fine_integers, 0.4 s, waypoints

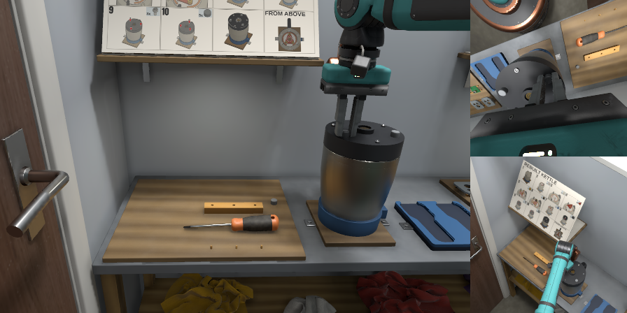R 387 291 240, 0 0 -100, -21 98 0, 15. Base. Camera -269 351 451, 89 22 -41, 25 -97 3
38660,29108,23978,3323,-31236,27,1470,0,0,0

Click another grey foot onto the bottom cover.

38710,29060,24152,3334,-31291,59,2470,-51,13,0
